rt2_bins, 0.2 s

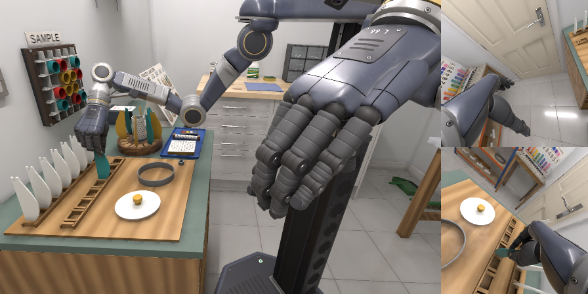R 551 -297 122, 4 -2 -100, 46 89 0, 0, tips 15 36 125, 17 50 124, 6 44 72, -10 40 63, -21 39 57. L 361 311 359, 0 0 -100, -100 0 0, 96, tips 15 12 123, 21 -106 124, 4 -106 125, -13 -107 122, -28 -104 102. Base. Camera 537 449 485, -43 -79 -44, -89 46 5

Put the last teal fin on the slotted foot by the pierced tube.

0 128 128 128 128 128 128 255 128 129 128 128 128 128 128 128 127 128 128 127 129 129 127 128 128 128 128 128 128 0 128 128 128 128 128 128 128 128 128 128 128 128 128 128 128 128 128 128
